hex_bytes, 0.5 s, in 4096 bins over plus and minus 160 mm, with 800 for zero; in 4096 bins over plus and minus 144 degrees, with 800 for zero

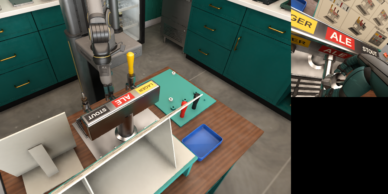R -137 543 597, -4 95 31, 10 31 -95, 32, tips 14 17 104, 20 61 105, 5 61 105. Base. Camera 747, 1 71 71, 100 -2 0

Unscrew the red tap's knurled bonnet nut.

8197F38007FA6F94D5CAA7FE80E7F38007F47F48007F37F4800800800
